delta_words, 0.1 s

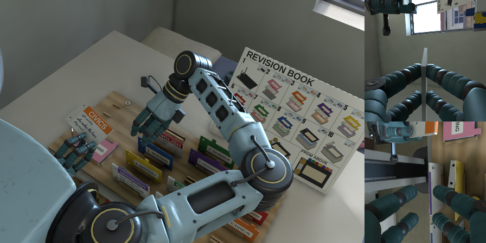R -34 695 527, -49 82 -29, 48 53 70, 16, tips 19 -16 131, 19 16 131, -19 16 131, -19 -16 131. L -186 763 544, 65 -39 65, 18 91 37, 0, tips 19 6 130, 19 -9 130, -19 -8 131, -19 6 131. Base. Camera 897, 7 77 64, 100 -9 0

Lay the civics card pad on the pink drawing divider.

R right 57 down 13 near 36 tipaway 4 ccw 2 tipright 7 close 1t500500500i500499500m500500500r500500500 L left 1 down 11 away 12 tipnear 10 ccw 5 tipleft 4t500479487i500534477m500534476r500466474 B500500500
